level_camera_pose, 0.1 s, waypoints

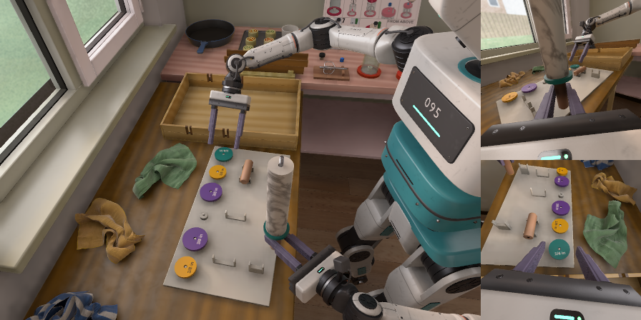R -79 746 783, -18 77 -62, -96 0 29, 80. L 65 721 418, -60 18 78, 80 0 61, 27. Base. Camera 808, -2 73 69, 100 3 0
R480686446482577438404500529080 L516680354440518578580500561027 B500500500

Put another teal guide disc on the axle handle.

R480686446481577439404499528080 L516680355441518578580501560014 B499500500
